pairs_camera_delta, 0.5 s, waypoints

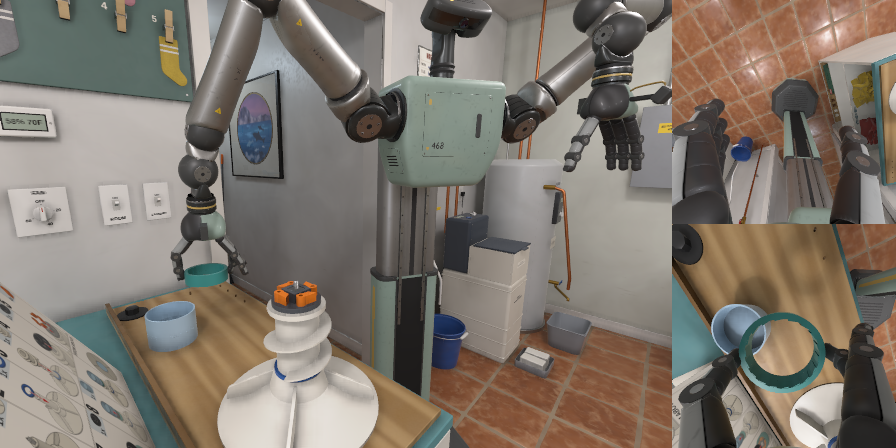R -300 107 739, -7 93 35, 92 -8 39, 87, tips 0 -55 145, 23 84 143, 0 49 147, -23 81 144. L 529 -122 640, 1 98 20, -96 7 -28, 126, tips 0 76 145, 23 -74 147, 0 -74 147, -23 -74 147. Base. Camera 425, -1 -98 -20

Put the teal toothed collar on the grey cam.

R: position x=+127 y=-54 z=-135 rotation rx=-0.1 ry=-9.0 rz=-2.0 grip=-15 thumb thumb_x=+0 thumb_y=+19 thumb_z=+0 index index_x=+0 index_y=+5 index_z=-3 middle middle_x=+0 middle_y=-28 middle_z=-3 ring ring_x=+0 ring_y=+0 ring_z=+0 | L: position x=+0 y=+0 z=+1 rotation rx=-0.1 ry=+0.0 rz=+0.1 | base forward=+0 left=+0 turn_left=+0.0
